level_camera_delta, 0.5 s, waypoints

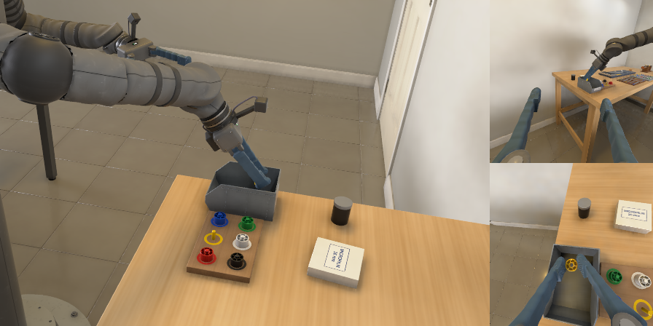R 82 613 955, 58 82 6, 11 0 -99, 23. L -165 536 1333, 74 7 -67, -68 12 -73, 124. Camera 690, 4 52 85, 100 -8 0

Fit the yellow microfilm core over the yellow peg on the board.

R440460410500500501491 L500500500
